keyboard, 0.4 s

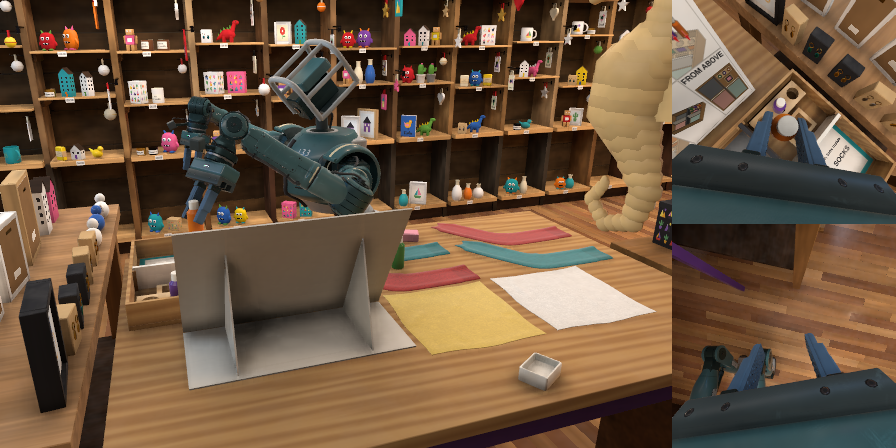R -496 420 1786, -19 97 -18, -69 0 73, 55. L -302 356 1075, -38 81 -44, -76 0 65, 31. Base. Camera 560, 0 33 94, 100 1 0

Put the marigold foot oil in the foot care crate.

L> a38 f19 s22 q15 x6
